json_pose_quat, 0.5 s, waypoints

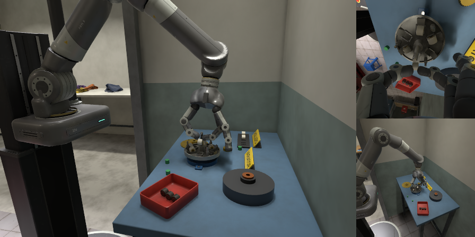R 548 143 96, -9 -27 -96, 98 16 -14, 7, tips 0 -17 158, 30 95 176, 0 14 160, -30 95 176. Base. Camera 781 -529 361, -41 87 -26, 91 41 -4
{"arm": {"position": [0.548, 0.143, 0.096], "rotation": [0.053, 0.632, 0.761, -0.136], "gripper": 0.007, "thumb": [0.000, -0.017, 0.158], "index": [0.030, 0.095, 0.176], "middle": [0.000, 0.014, 0.160], "ring": [-0.030, 0.095, 0.176]}, "base": [0.000, 0.000, 0.000]}

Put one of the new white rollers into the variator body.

{"arm": {"position": [0.548, 0.143, 0.066], "gripper": 0.000, "thumb": [0.000, -0.009, 0.154], "index": [0.030, 0.096, 0.176], "middle": [0.000, 0.002, 0.154]}}
